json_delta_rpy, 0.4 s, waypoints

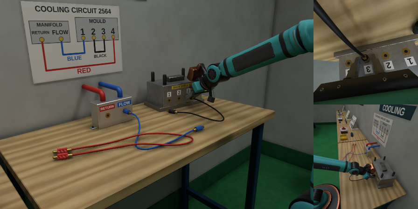R 607 -324 56, 66 -40 -63, 52 86 0, 34. Camera 238 853 383, 41 -86 -29, -90 -43 -2

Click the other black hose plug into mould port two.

{"arm": {"position": {"x": -5.4, "y": 5.8, "z": 11.8}, "rotation": {"roll": -0.1, "pitch": -0.1, "yaw": 0.0}}}
